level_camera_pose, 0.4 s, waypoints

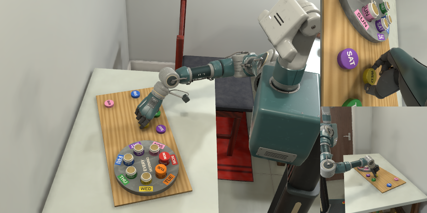R -53 1085 1031, -33 93 15, -44 -1 -90, 23, tips 15 20 124, 15 71 125, 6 44 71, -10 40 63, -21 39 57. Base. Camera 1110, 1 69 72, 100 -1 0
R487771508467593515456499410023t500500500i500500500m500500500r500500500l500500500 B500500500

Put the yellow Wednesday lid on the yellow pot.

R487765506466593515457499410007t501509499i501492499m500500496r500500497l500500497
